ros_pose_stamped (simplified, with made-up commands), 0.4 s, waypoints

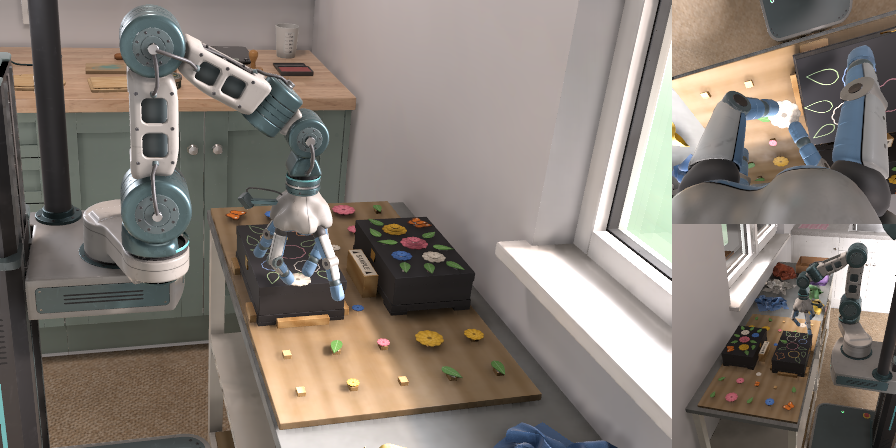R 362 -166 142, 0 -1 -100, 86 52 0, 26, tips 0 -22 156, 105 0 153, 0 23 156, -98 0 156. Base. Camera 45 -1431 837, 26 87 -42, 96 -25 7
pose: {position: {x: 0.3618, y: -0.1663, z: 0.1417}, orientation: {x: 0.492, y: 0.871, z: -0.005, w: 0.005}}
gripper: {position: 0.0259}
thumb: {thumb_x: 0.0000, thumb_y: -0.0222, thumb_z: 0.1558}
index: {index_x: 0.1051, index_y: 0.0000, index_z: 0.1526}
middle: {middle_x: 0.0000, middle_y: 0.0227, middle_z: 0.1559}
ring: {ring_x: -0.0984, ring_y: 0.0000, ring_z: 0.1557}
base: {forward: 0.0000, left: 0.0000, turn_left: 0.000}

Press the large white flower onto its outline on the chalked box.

pose: {position: {x: 0.3967, y: -0.0851, z: 0.1422}, orientation: {x: 0.693, y: 0.721, z: 0.000, w: 0.001}}
gripper: {position: 0.0111}
thumb: {thumb_x: 0.0000, thumb_y: -0.0189, thumb_z: 0.1548}
index: {index_x: 0.1054, index_y: 0.0000, index_z: 0.1521}
middle: {middle_x: 0.0000, middle_y: 0.0164, middle_z: 0.1533}
ring: {ring_x: -0.0979, ring_y: 0.0000, ring_z: 0.1562}
base: {forward: -0.0001, left: 0.0000, turn_left: 0.000}
